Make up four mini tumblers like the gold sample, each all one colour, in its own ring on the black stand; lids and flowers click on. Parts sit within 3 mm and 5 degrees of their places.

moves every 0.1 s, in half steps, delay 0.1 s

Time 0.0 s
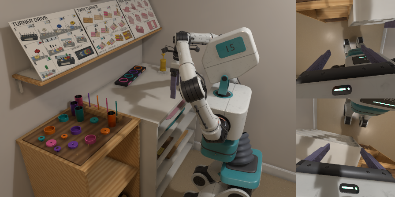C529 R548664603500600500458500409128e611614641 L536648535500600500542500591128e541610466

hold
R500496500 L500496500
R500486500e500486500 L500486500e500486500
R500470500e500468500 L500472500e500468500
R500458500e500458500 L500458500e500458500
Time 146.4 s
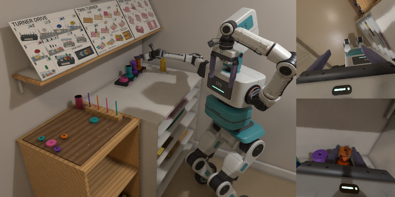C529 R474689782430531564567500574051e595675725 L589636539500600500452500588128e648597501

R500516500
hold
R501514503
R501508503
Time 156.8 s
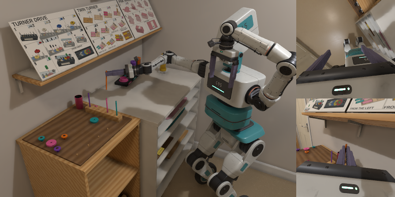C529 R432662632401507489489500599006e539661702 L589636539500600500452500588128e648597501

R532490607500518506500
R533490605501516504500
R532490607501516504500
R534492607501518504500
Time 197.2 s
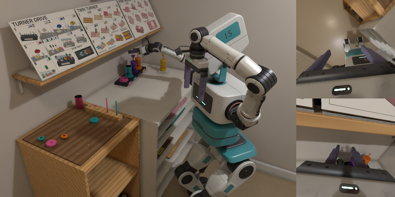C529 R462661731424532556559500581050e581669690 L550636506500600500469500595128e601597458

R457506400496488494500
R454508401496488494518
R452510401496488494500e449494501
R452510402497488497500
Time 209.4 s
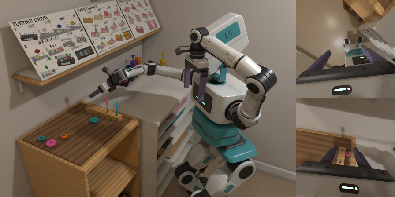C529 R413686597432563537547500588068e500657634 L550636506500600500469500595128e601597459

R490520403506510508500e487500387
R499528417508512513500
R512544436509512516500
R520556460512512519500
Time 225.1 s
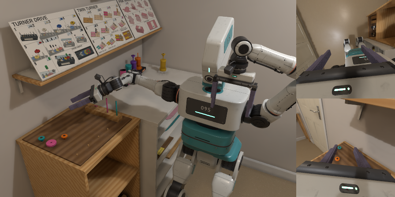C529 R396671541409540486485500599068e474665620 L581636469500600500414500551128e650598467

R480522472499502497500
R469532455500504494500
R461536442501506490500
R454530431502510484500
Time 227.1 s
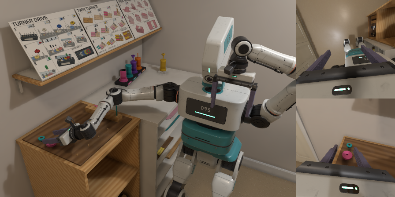C529 R371704513415539535538500592068e452669560 L581636469500600500414500551128e650598467

R503512510
R502504505501502498500
hold
hold
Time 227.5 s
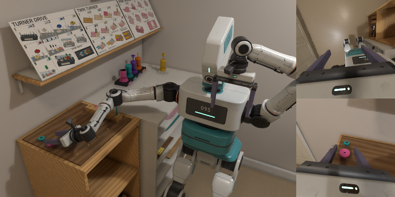C529 R372707515416539538541500591068e452670560 L581636469500600500414500551128e650598467

hold
R493510502
R488520504
R488526504
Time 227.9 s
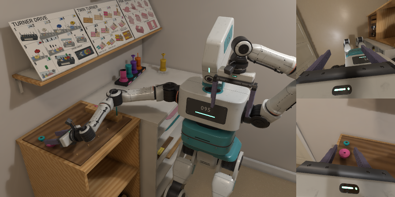C529 R371708515416539538541500591068e452671560 L581636469500600500414500551128e650598467

R490528503
R495522502
R497514501
hold
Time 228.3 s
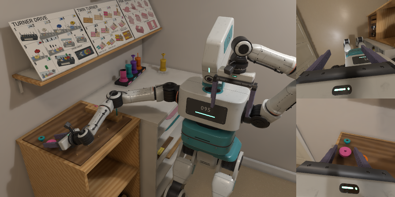C529 R369713516416539538541500591068e452672559 L581636469500600500414500551128e650598467

hold
R500500500500500500472
hold
hold
hold
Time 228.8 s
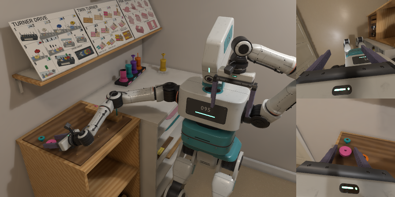C529 R369714516416539538541500591068e452673559 L581636469500600500414500551128e650598467

hold
hold
hold
hold
R501484498
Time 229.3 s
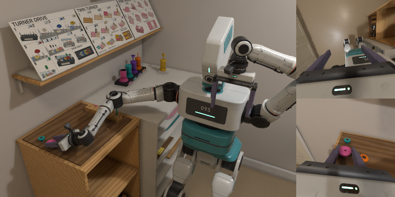C529 R369714516416539538541500591050e452673559 L581636469500600500414500551128e650598467

R499466496e498482499
R498456482e499476485
R497450465e502480469
R496436452500498500500
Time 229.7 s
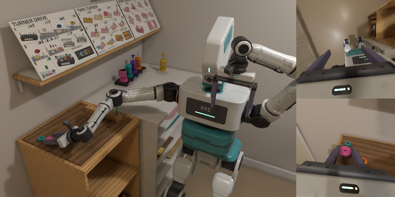C529 R369706513416539538541500591050e452669558 L581636470500600500414500551128e650598467

R493420447500496500500
R495408454498488499500
R500402464497480501500
R502398477500476500500
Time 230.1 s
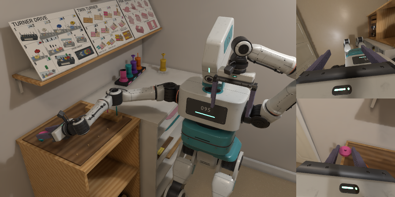C529 R368688503414540532535500594050e453664550 L581636469500600500414500551128e650598467

R506398483500472500500
R510398491498468499500
R511396498499468497500
R515398501501466498500
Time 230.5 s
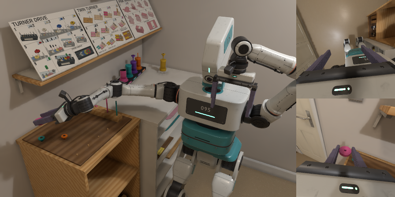C529 R370662500409541509511501599050e452655562 L581636470500600500414500551128e650598467

R518400504501466498500e504472554
R523402512501466498500
R528404518500464500500
R532414528500464500500
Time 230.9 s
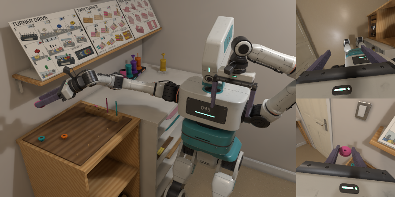C529 R375640502410542485483500599050e453650574 L581636469500600500414500551128e650597467

R539424541501466498500
R542444551501470498500
R543466560500476500500
R539496563500484500500
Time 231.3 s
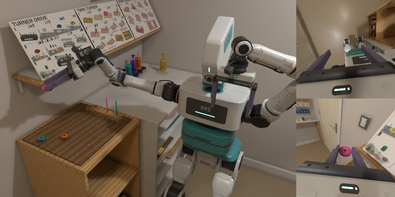C529 R384627513416542465461500592050e456652588 L581636469500600500414500551128e650597467

R535524563
R527554562501508498500
R521576560501520498500
R509588558500528500500
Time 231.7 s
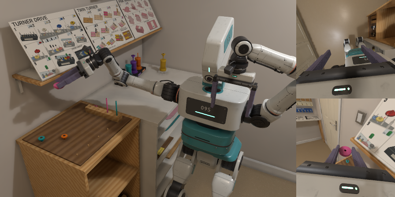C529 R391637527415542468465500594050e461660602 L581636469500600500414500551128e651597467

R501592558499534502500
R492592559499536502500
R484588558499536502500e515518522 Le499500502
R481578553500532500500
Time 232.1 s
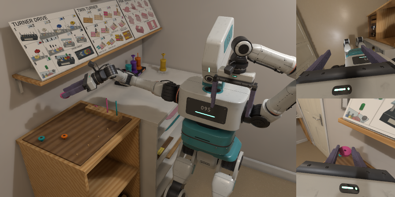C529 R389657540409540491491500600050e466665611 L581636469500600500414500551128e651597467

R483566547500528500500
R487552536500522500500
R491536525499516502500
R495518513500510500500
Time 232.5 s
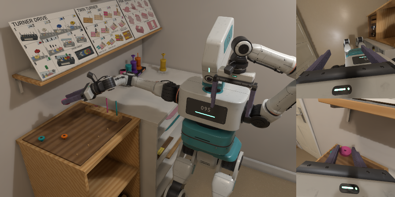C529 R386669548408539507508501600050e467666612 L581636469500600500414500551128e650597467

R499506504
hold
hold
B498500497
B493500487
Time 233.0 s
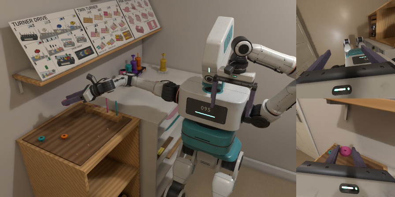C529 R386670549408539509510501600050e467665612 L581636469500600500414500551128e650597467

B487500473
R500500506 B480501460
B473501449
L499500502 B469502440
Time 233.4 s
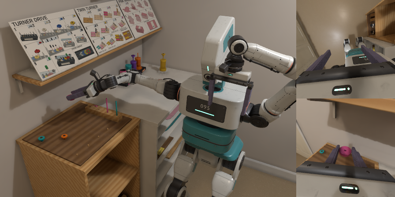C529 R391670574410539518519500598050e481666633 L578636476500600500419500559128e646598467

R501498503 B466502433
B464502429
R502500501 B463502428
R502500501 B464503430
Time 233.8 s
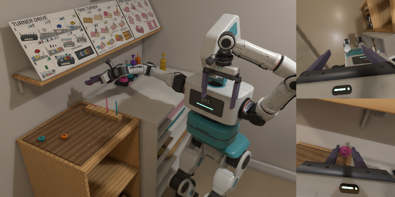C529 R410670627415539536539501592050e512666667 L572636492500600500433500575128e637597469

B467503434
L501500498 B470502441
B475501451
R498500499 B481500463
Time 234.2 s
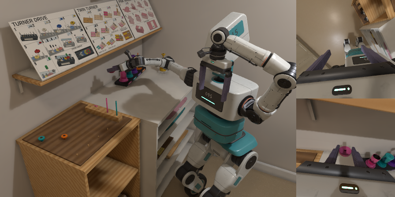C529 R439670672424539551556501583050e544666690 L571636508500600500449500586128e630597473

R497500497 B488500475
B495500488
R498500495 L499500497
hold
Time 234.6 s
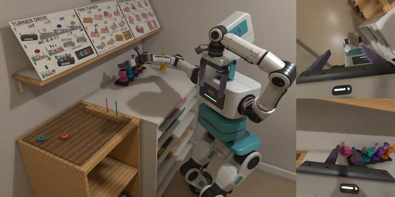C529 R449670685427539556561501579050e552665694 L571636513500600500455500589128e628597474

L501500498
hold
hold
hold
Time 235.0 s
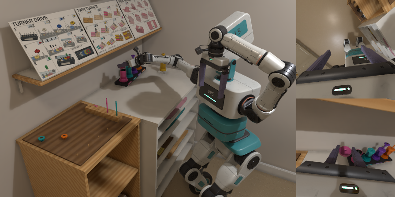C529 R449670684427539556561501579050e551665694 L571636512500600500455500589128e628598473

R505502517
R510504537
R515508558500502500500
R518512574
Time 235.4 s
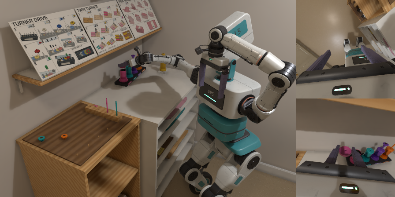C529 R450670690428539557562501579050e557667696 L571636513500600500455500589128e628598473

R516516582
R512522581502502501500e552514510
R503534569e535516504
R492542552
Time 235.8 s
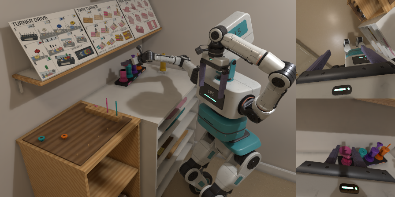C529 R453675707429539558563500578050e568670698 L571636513500600500455500589128e628597473

R487538531
R488530517
R490518509
R494512504
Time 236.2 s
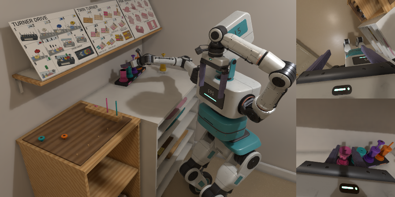C529 R451682713428539558563500578050e569670698 L571636513500600500455500589128e628597473

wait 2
R500500500
hold
R497502501
R491506507
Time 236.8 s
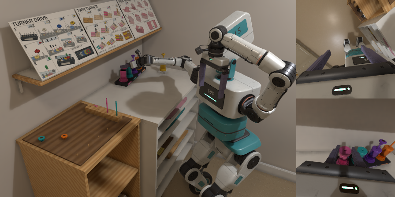C529 R450684714428539558563500578050e569670698 L571636513500600500455500589128e628597473

R483512513
R486518510
R494520504
R499518502
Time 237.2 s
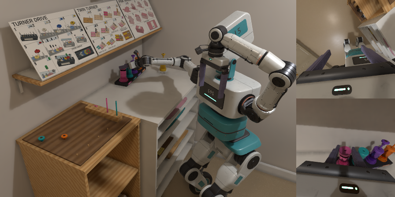C529 R447687716429539558563500578050e567669698 L571636513500600500455500589128e628597473

R502518501
R502520501
R500518500
R500520500
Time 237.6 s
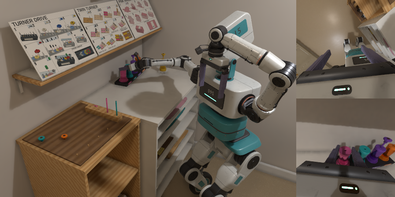C529 R447689716428537558563500578050e567669698 L571636512500600500455500589128e628597473

R499518502
R499508502
R499500502
R499498502497500497500
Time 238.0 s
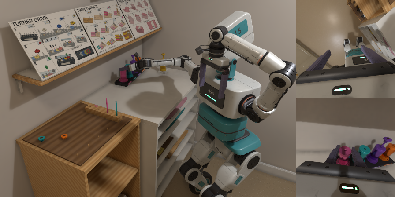C529 R447689716428538558563500578050e567669698 L571636512500600500455500589128e628597473

R500500500e498508499
hold
hold
hold
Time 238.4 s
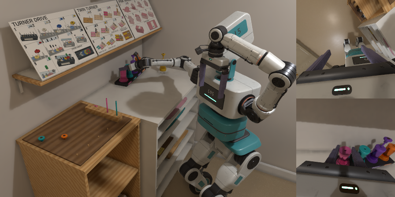C529 R447689716429539558563500578050e567670698 L571636513500600500455500589128e628597473

hold
R500500500500500500518
hold
hold
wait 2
